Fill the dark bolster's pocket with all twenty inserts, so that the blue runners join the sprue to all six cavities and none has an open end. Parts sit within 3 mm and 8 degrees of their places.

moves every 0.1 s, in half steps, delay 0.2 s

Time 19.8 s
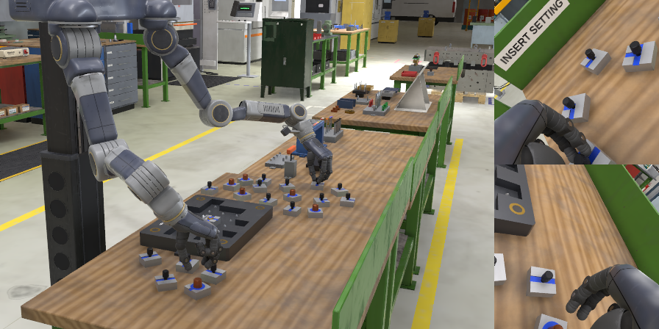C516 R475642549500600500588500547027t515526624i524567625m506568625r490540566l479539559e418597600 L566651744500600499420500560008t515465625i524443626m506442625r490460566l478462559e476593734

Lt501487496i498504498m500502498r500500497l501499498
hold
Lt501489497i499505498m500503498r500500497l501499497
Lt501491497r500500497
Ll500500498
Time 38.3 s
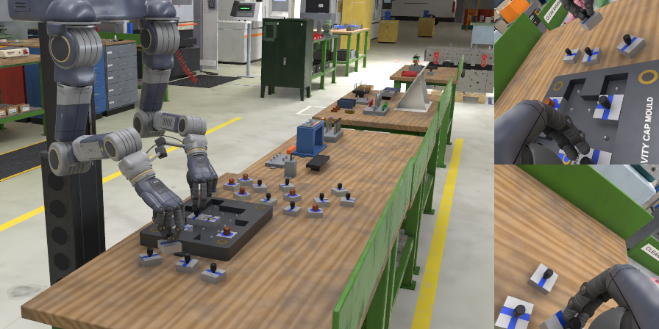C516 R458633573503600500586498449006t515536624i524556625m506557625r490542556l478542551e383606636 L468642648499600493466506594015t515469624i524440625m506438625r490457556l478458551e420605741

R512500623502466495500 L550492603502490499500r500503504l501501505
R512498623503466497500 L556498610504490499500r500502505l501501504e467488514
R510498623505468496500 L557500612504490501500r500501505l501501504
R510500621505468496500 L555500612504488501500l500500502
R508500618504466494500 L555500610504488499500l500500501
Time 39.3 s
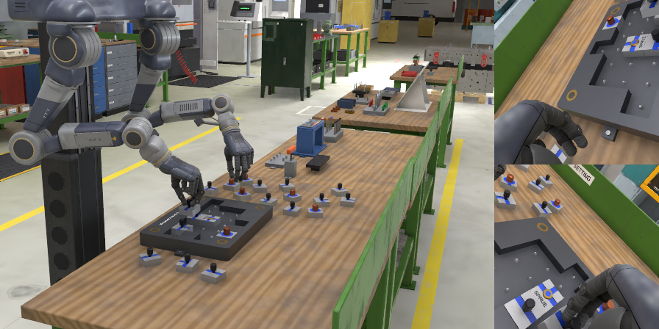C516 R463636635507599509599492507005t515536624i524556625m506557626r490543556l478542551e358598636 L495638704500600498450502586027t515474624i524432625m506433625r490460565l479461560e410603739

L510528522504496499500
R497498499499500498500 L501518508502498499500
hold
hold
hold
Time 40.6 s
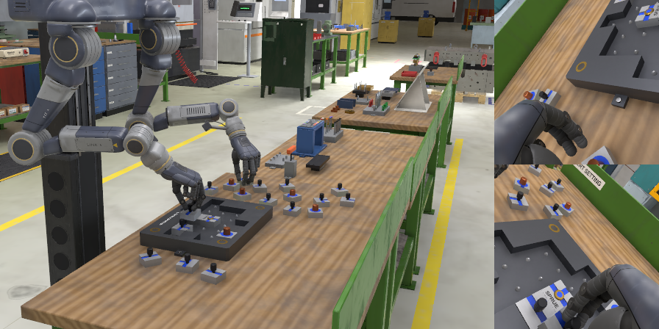C516 R463639636508599510599491511005t515536624i524556625m506557626r490543556l478542551e358598635 L500643713500600500446500584027t515474624i524432625m506433625r490460565l479461560e413604735

R496502501499500498500 L498506501500496500500
R496512499498500494500 L498518501500488500500
R494516500 L496526501500484500500t500496500i500504500m500504500
R496512499 L496530501
R497504499 L498526501i500504500m500504500
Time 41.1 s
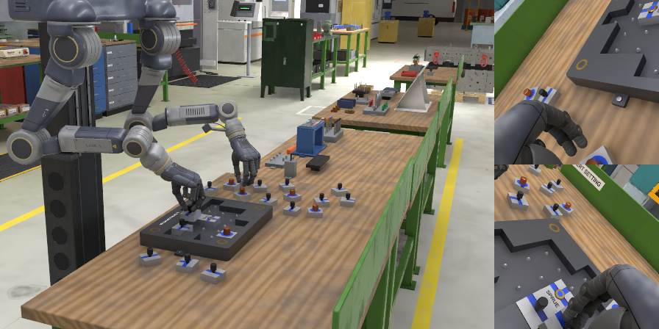C516 R463641636509599509599490511005t515536624i523556625m506557625r490543556l478542551e356597636 L500645712500600500442500582027t515474624i524432625m506433625r490460565l479461560e412604736

R497500497 L498518501t500497500i500504500m500505500
R497502497497500499500 L498512501t500497500i500504500
R497504499494500500500 Li500504500m500505500
R498506505491500503500 Lt500497500i500504500m500499500
R499510509489502506500 Lt500502500i500504500
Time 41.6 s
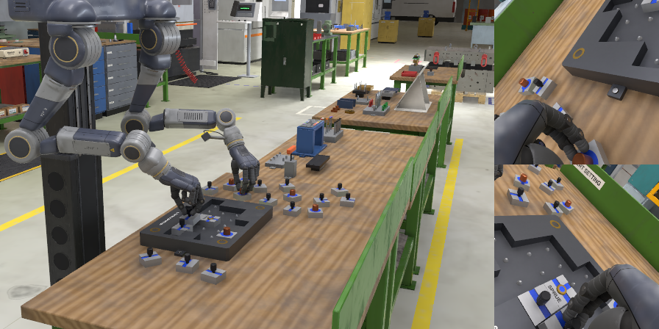C516 R463643636510599508599489511005t515536624i523556625m506557625r490543556l478542551e355597636 L500651713500600500439500579015t515469624i524439625m506439625r490460565l479461560e410603737

R498512507489502506500 Lt501500500i500501500m500501500
R499512504492500503500 Lt501495499i499501499m500504499l500500499
R499510503 Lt501493499i499502499m500505499r500500497l501500497
Lt500494499m500503499
R498500501 L498500501500498500500t500494498i499503499r500500497
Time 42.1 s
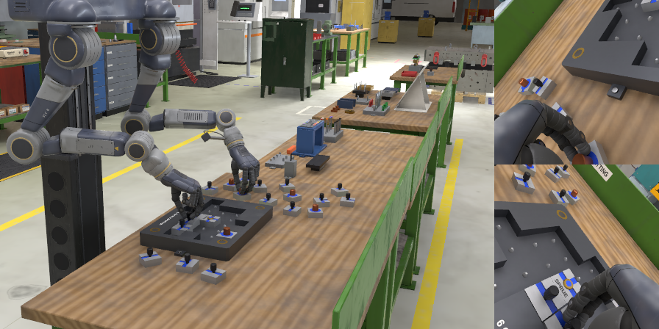C516 R462646637506600500599494511005t515536624i523556625m506557625r490543556l478542551e356597636 L500652713500600500439500579014t515469624i524441625m506440625r490460565l479461560e410603737

Lt500493498m500504498r500500497l500500498
Ll500500498
Rt500505498i500498499m500497498 L499488498i500503499r500500497l500500498
Rt500499500i500499500m500499500 L499470498t500492498r500500497l501499498
Rt500498500i500501500m500501500 L498446494500504500500l501499498
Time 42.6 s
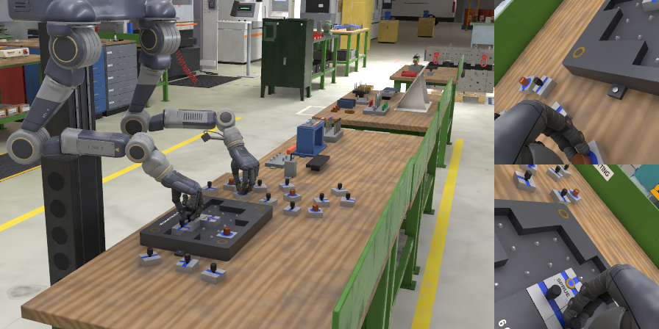C516 R463647637507600500599493512005t515536624i523556625m506557625r490543556l478542551e356597636 L500652713500600500438500579012t515468624i523442625m506441625r491460561l479461555e410603737

R498496501t500497500i500503500m500503500 L492426488498510501500t500491497i499504499m500505498r499499498l500499498
R497488499t500497500i500504500m500504500 L481424464496518499500t501490497
R497472499t500496500i500506500m500505500r500499502l500499501 L465440429496526499500i499505498m500506497r499499498l500499498
R488460489500502500500r500497503l501498505 L453464404496530501500r500499499l500499499
R469452470498508501500r500498506l500499503 L447484393494530502500
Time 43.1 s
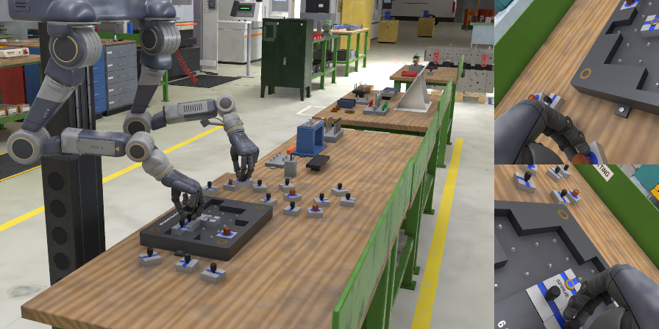C516 R463646637507600500599494512012t515533624i524559625m506560625r490543556l478542551e356597636 L498637709500600498444501583011t515467624i524442625m506441625r490459558l479460553e412604736

R447454449501516502500t500494500i500506500m500506500r500499504l501499506 L445496390494530502500t501490497i499504499m499506498r500498499l500499499
R427466428501522502500i500506500l501499504 L445498390494530502500
R417474416501524502500r500500502 L445498390494530502500
R413478413501526502500r500500502l500500502 L447498389494530502500
R413478413501526502500r500500502 L448498391494530502500
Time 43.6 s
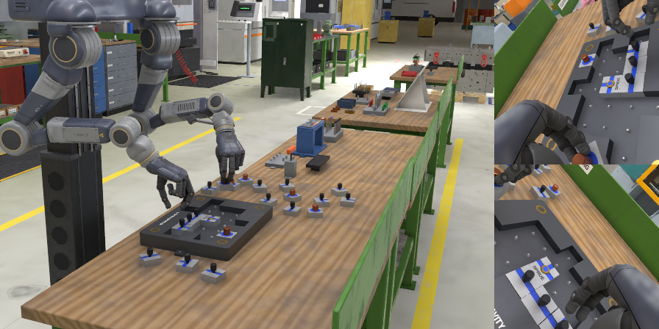C516 R452635626506600499600494501026t515526624i524567625m506568625r490540562l479540557e348591640 L485633680498600495470504595011t515467624i524442625m506441625r490457556l478458551e415604740

R413478413499526504500r500500502l500500501 L448498391494530502500
R413478413499526504500r500500502 L448498391495530504500
R413480413501526502500r500500502 L448496391495530504500
R415480413501526502500e487474519 L450496390493528504500
R415478413501526502500e522510539 L450498390493528504500
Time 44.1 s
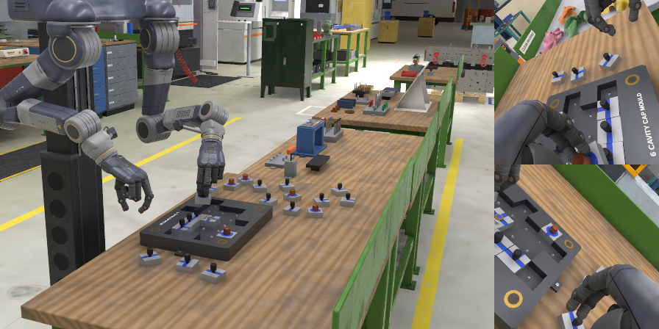C516 R429629602503600499597497476030t515525624i524569625m506569626r490540565l479539559e335576646 L471633649493599492498508600011t515467624i524442625m506441625r490457556l478458551e427607732

R414476415501526502500e527522529 L453502400495528504500
R414478415501526502500e510516499 L461508416497526503500
R420480421501524504500e499508479 L473518439497522503500
R430482431501522502500e496506476 L485526469497516503500
R444484447501518502500 L496522493496508501500
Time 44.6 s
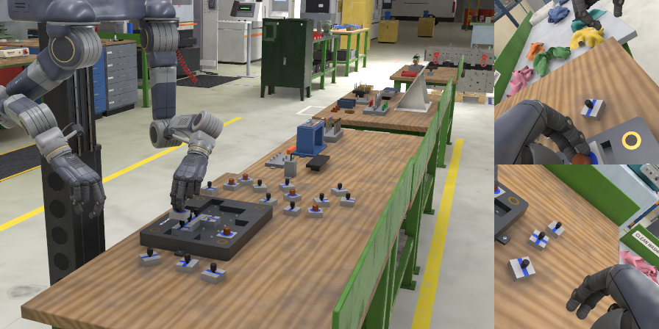C516 R405623578502600499588498453030t515525624i524569625m506569626r490540566l479539559e336576651 L458634621487599492525511596011t515467624i524442625m506441625r490457556l478458551e439607715

R461488465499514503500e501508485 L499510503
R477492482499508503500e511514494
R492496494
R498498501500502500500
hold
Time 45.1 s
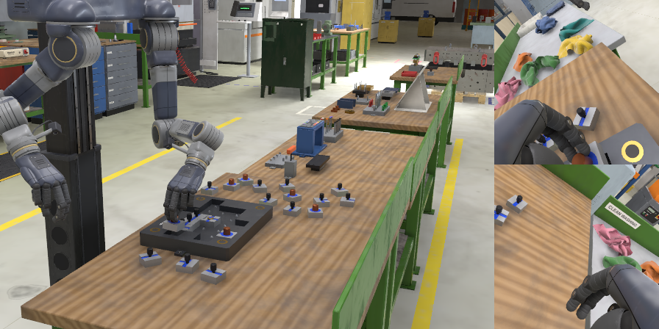C516 R392619564500600500581500441030t515525624i524569625m506569626r490540566l479539559e336578646 L455639616485599491532513594011t515467624i524442625m506441625r490457556l478458551e440606712

R499500503 L501496502
L501500504499500503500
L502510506498498505500
L500514506498496507500
L501510504
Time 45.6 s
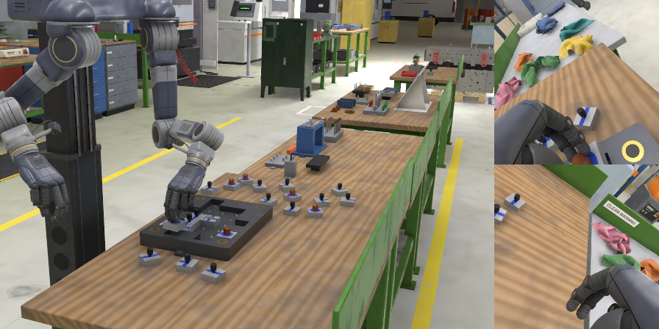C516 R392619564500600500580500440030t515525624i524569625m506569626r490540566l479539559e337579646 L456639616485598491532514594011t515467624i524442625m506441625r490457556l478458551e440606712

L503504503t500490497
L506500504
L504500505501502497500
L499504504502502493500
L494508502504500488500
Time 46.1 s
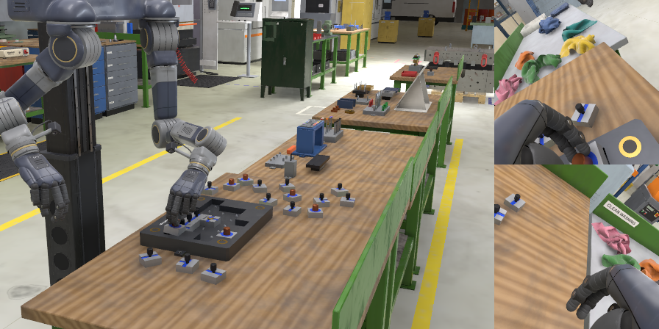C516 R392619564500600500580500440030t515525624i524569625m506569626r490540566l479539559e337579646 L456642617482598490530516594011t515467624i524442625m506441625r490457556l478458551e440606713

L491510499507500483500
L490512497505500484500
L493514498502500489500
L496512501502500493500
L499504503501500497500
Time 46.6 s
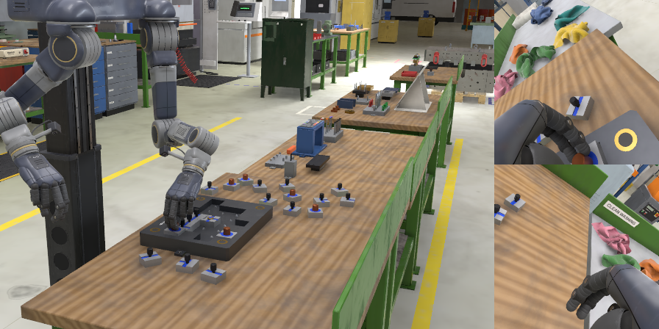C516 R392619564500600500580500440030t515525624i524569625m506569626r490540566l479539559e337579646 L455645616493600494532508595011t515467624i524442625m506441625r490457556l478458551e440606713

hold
hold
hold
R513504508500498500500t500504500i500496500m500496500 Lt500493498i499503499m500505498
R531512517500496500500t501504499i500498499m500498499 Lt500497499i500501499m500502499
R549518526498494501500t500503500i500497500m500497500 Lt500501500i500499500m500499500
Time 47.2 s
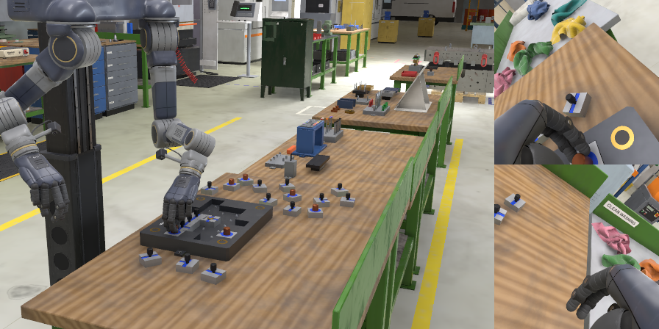C516 R392619564500600500580500440030t515525624i524569625m506569626r490540566l479539559e337579646 L455647616496600495532506595011t515467624i524442625m506441625r490457556l478458551e439606713

R564524533498492501500t500502500m500498500 L501494502t500502500i500498500m500498500
R579530539500492500500t501506499i499497500m500496499r500500498l500500498 L499480503t500503500i500496500m500496500
R589534544500492500500t500501500i500499500m500499500r499500500l501500500 L503466508500498500500t500504500i500496500m500495500
R592536547500492500500t500499500m500501500r500500501l500500501 L519460525500490500500t500503500i500495500m500495500r500501501l500501501
R594536546499492498500 L541462547502478499500i500495500m500495500r500501502
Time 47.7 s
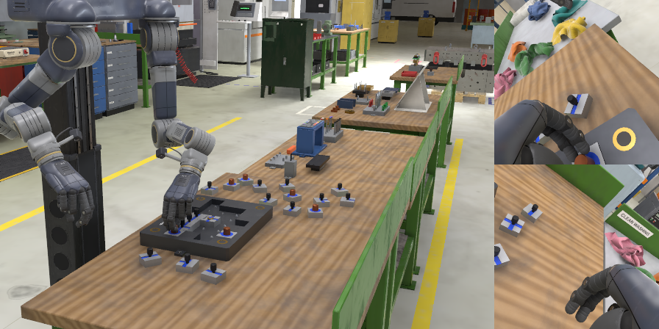C516 R407625571499600500583501445020t515530624i524565625m506565625r490540565l479539559e340583646 L455645616496600495532506595016t515470624i524440625m506439625r490457556l478458551e440606713

R594536546499492498500 L562474570502464499500t500501500i500496500r500502506l501502505
R590536547500494500500 L576490586502454499500m501498500r500501504l501501503
R578534543500494500500 L583498594502450499500l501501506
R564532533500494500500 L583500594502450499500r500502503l500501504
R541530522500494500500 L582500592502450499500r500502503l500501504
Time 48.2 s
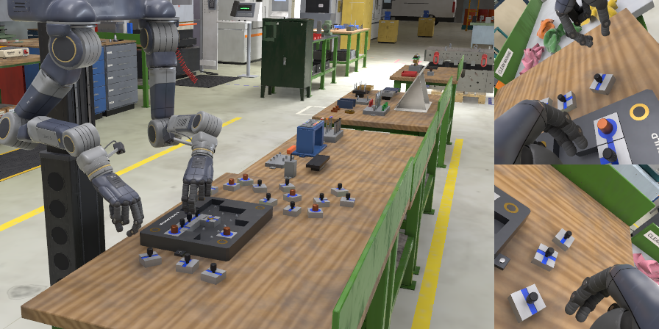C516 R432636583499600500587501451021t515529624i524565625m506565625r490540566l478539560e349591643 L468637630497600495506505600025t515473624i524433625m506432625r490459561l479460555e435607722

R521526512 L582500591502450499500r500501503l500500502
R506514504499498498500 L581498589502450499500r500500502
L582498591502450499500
L582500592502450499500r500499501
L582500592504450499500r500499501
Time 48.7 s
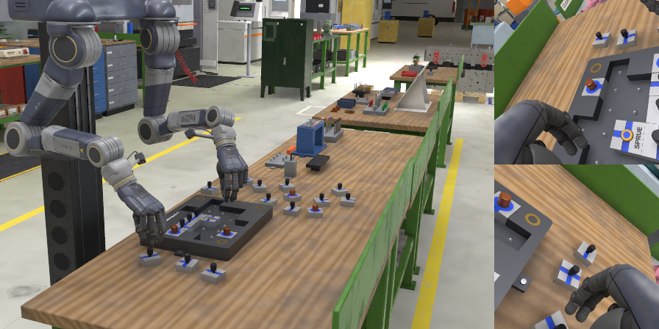C516 R443643588500600500589500455021t515529624i524565625m506565625r490540566l478539560e354595640 L491637656499600495459504591026t515473624i524433625m507432625r490461564l478461559e427607731

L582500591504450501500
L583500590503450501500
L583498590502450499500
L584498592502450499500
R499500503 L582498592502450499500
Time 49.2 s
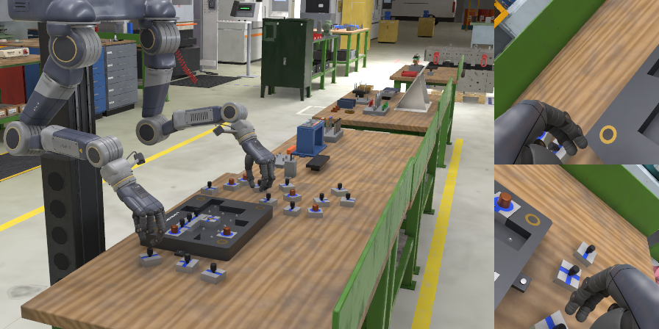C516 R443643588500600500589500455021t515529624i524565625m506565625r490540566l478539560e354595640 L514637681500600497422502562026t515473624i524433625m507432625r490460566l478461559e426607729

L579500589503452501500
L571508577503454501500e543498464
L557516561502460499500
L533524535502470499500
L513528519502480499500
